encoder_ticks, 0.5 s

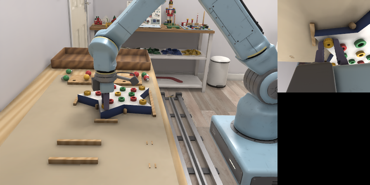R joints -2 35 -6 103 -7 49 -37, 571 -15 822, 0 0 -100, 30 -95 0, 23. Torso joints 409. Base. Camera 497 737 1181, -4 -92 -38, -100 3 3
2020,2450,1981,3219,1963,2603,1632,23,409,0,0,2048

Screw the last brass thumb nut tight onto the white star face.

1879,2488,1770,3192,2133,2647,2176,0,410,0,0,2048
